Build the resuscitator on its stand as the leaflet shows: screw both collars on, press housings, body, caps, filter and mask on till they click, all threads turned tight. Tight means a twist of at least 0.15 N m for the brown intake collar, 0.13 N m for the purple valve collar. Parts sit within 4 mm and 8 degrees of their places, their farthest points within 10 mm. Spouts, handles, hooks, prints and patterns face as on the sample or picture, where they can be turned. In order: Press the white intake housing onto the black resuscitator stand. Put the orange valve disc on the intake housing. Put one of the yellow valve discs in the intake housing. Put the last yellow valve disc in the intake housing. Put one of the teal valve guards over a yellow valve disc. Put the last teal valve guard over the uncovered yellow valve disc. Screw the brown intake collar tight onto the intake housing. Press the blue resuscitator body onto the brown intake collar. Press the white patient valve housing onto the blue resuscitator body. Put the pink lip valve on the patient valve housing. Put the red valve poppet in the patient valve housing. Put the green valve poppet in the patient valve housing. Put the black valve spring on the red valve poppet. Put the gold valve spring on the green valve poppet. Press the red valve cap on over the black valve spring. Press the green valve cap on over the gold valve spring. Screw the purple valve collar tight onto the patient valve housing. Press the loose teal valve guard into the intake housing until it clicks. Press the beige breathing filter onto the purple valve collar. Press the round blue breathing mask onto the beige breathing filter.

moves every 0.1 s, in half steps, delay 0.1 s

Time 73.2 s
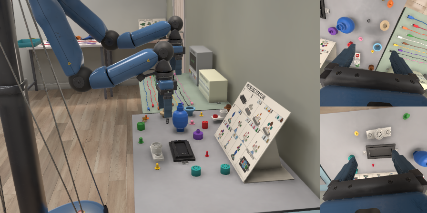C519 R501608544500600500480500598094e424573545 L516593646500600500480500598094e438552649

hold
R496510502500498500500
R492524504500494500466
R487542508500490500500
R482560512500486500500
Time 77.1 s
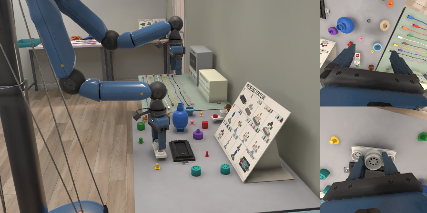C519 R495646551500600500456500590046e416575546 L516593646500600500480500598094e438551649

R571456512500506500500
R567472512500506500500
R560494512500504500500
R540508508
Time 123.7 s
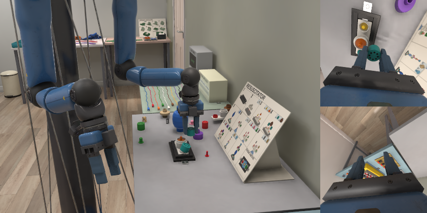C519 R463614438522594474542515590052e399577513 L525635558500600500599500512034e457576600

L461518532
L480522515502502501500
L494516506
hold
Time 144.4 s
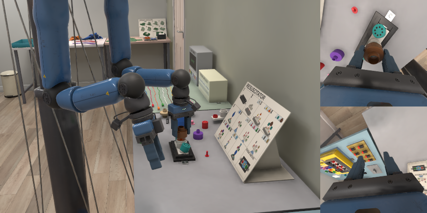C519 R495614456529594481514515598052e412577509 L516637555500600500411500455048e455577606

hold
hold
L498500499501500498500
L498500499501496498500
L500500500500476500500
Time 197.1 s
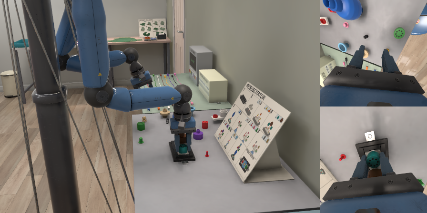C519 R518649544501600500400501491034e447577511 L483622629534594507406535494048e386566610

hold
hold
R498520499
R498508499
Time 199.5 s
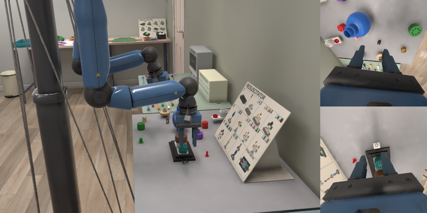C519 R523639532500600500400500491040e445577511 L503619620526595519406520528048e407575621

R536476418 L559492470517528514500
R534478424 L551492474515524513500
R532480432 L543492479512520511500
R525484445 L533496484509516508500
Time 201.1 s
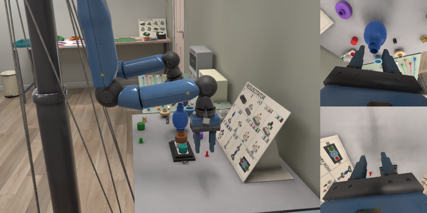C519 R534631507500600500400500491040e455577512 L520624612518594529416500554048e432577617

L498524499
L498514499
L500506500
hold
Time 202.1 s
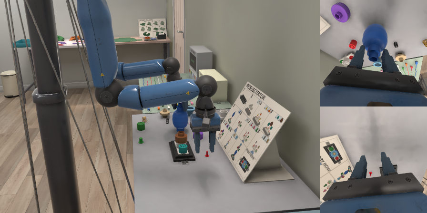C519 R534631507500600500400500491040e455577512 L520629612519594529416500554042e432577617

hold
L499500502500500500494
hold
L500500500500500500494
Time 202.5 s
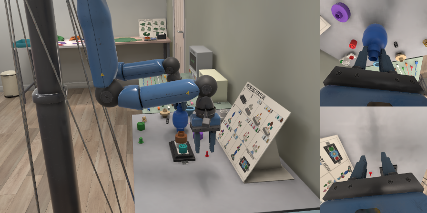C519 R534631507500600500400500491040e455577512 L520629612519594529416500554033e432577617

hold
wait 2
L498482499500502500500
L498462496500506500500
L496442492500514500500
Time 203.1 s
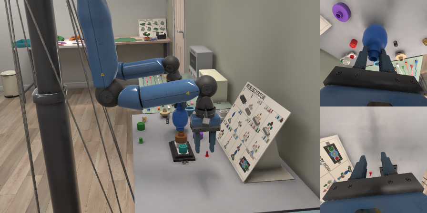C519 R534631507500600500400500491040e455577512 L520626611519594528417500555032e432577617

L493426488500520500500
L493416486500524500500
L495414487500524500500
L496428488502520501500
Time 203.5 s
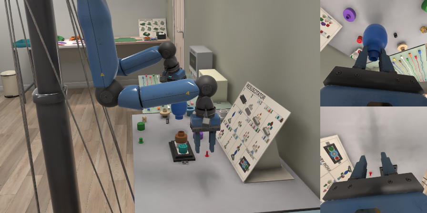C519 R534631507500600500400500491040e455577512 L518609609523594525427501568032e431577617

L497446491502516501500
L498470496
L500492500500502500500
L500500500
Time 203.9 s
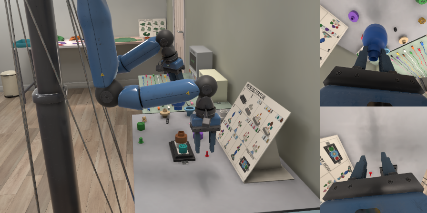C519 R534631507500600500400500491040e455577512 L517599607525594523433500575032e433577616

hold
hold
B500500493
B500500479
B500500465
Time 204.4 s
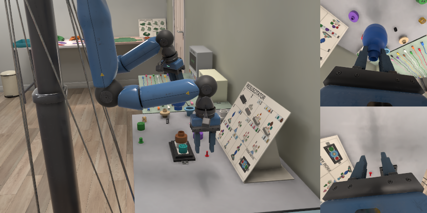C519 R534631507500600500400500492040e454577512 L518600607525594523434500575032e434577616

B500500453
B500499442
B500499434
B500499430
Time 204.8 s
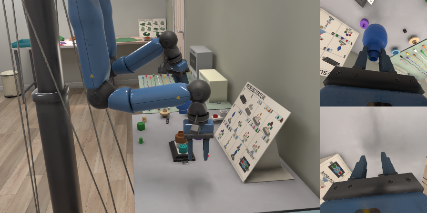C519 R525631491500600500400500506040e447577507 L523600592528594519445500584032e441577613

B500500429
B500500431
B500500436
B500500443
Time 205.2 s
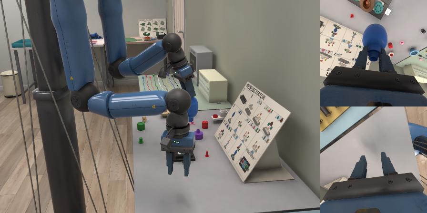C519 R507631469500600500404500527040e435577502 L528600568532594512465500594032e452577607

B500500453
B500499466
B500499480
hold
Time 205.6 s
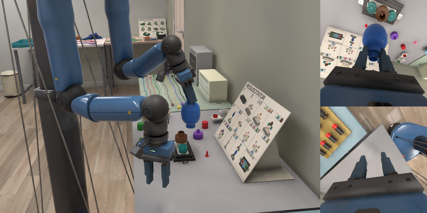C519 R493631457500600500409500541040e426577500 L527600552533594508479500598032e459577601

hold
hold
hold
hold
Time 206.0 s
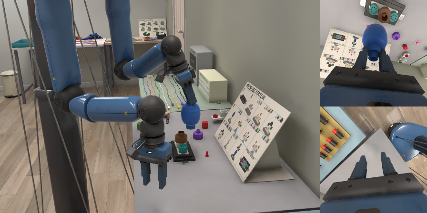C519 R491631456500600500409500542040e425577500 L527600551533594507480500598032e459577601

hold
L488500504
L475502512
L464504517500498500500
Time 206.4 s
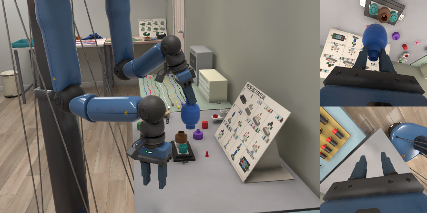C519 R491631456500600500409500542040e425577500 L526600551533594507480500598032e458577602

L460504519
L470508516
L482512509
L492510502
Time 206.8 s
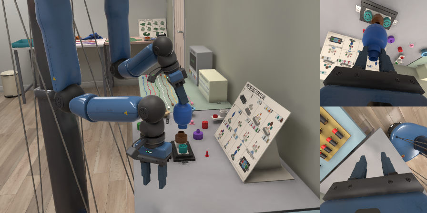C519 R491631456500600500409500542040e425577500 L519601555533594507479500598032e453577608

hold
L500500500
hold
hold
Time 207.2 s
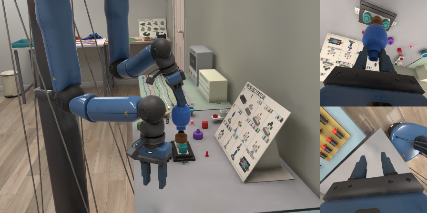C519 R492631456500600500409500542040e425577500 L518603555533594507479500598032e452577609

hold
hold
L499500502
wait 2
L500498500
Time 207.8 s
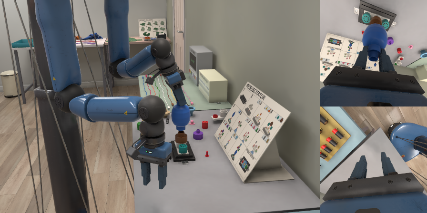C519 R491631456500600500409500542040e425577500 L518603555533594507479500598032e452577609

hold
L500500500
L500504500
L500510500
L500516500498500499500
L500522500
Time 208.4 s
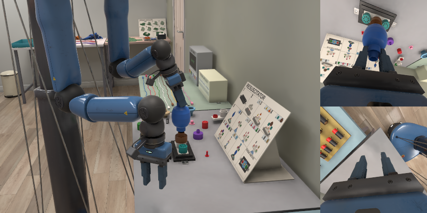C519 R491631456500600500409500542040e425577500 L518604555533594507479500598032e452577609

L500524500
L500524500
L500522500
L502522501
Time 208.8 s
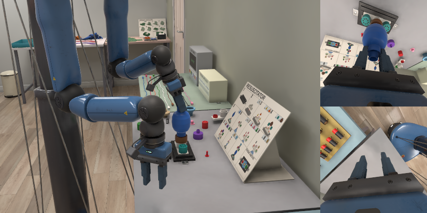C519 R491631456500600500409500542040e425577500 L518609555534594507479500598032e451577611

L504534501
L505538503501500503500
L503534502
hold
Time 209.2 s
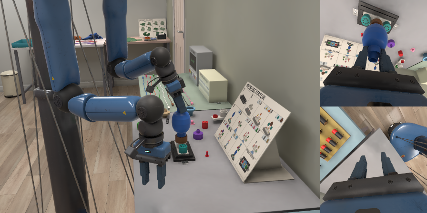C519 R491631456500600500409500542040e425577500 L518610555535593507479501598033e451577611

hold
hold
L502520501
L502508501
L502500501
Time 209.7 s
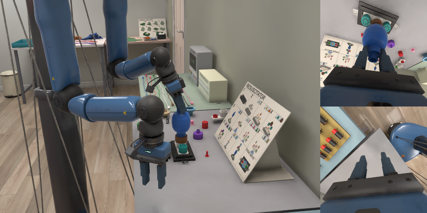C519 R491631456500600500409500542040e425577500 L518610555535594507479500598033e450577611

L500494500
hold
hold
hold
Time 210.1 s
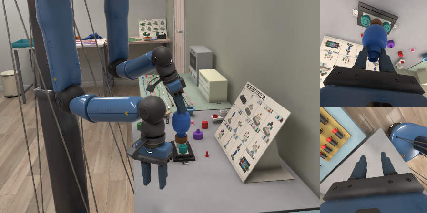C519 R492631456500600500409500542040e425577500 L518610555533594507479500598032e450577611

hold
hold
L500494500500500500510
L500494500500500500506
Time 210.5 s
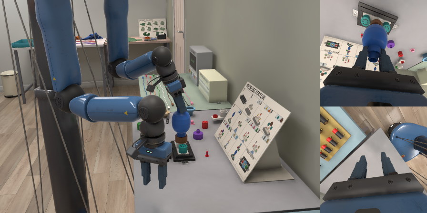C519 R492631456500600500409500542040e425577500 L518610555533594507479500598032e450577611

hold
hold
hold
hold
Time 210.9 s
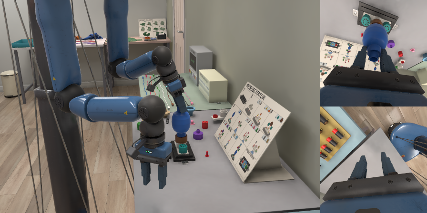C519 R491631456500600500409500542040e425577500 L518609555533594507479500598038e451577611

L497496501
L497488501
L500480500
L500474500
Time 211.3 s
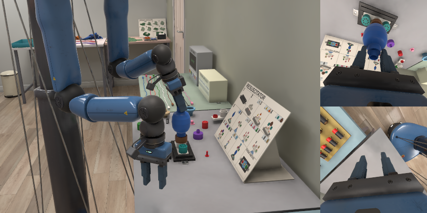C519 R491631456500600500409500542040e425577500 L518608555533594507479500598038e451577611

L502468501
L503462502
L515470520497496501500
L536488544495490504500
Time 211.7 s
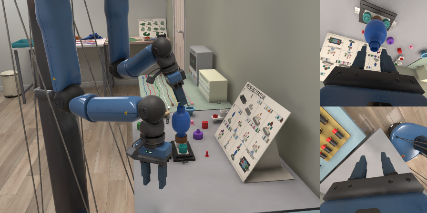C519 R491631456500600500409500542040e425577500 L518601555533594507479500598038e453577608

L551508564494488508500
L559522576494486508500
L560534582493484507500
L558540583494486508500
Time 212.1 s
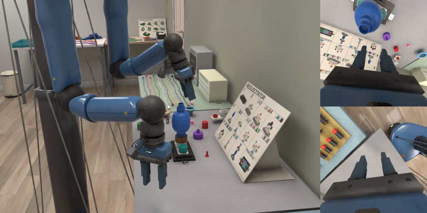C519 R491631456500600500409500542040e425577500 L529602568528596505470503595038e452577607

L555542583496486509516
L555542583496484509500
L556544581497486508500
L558544583497486508500
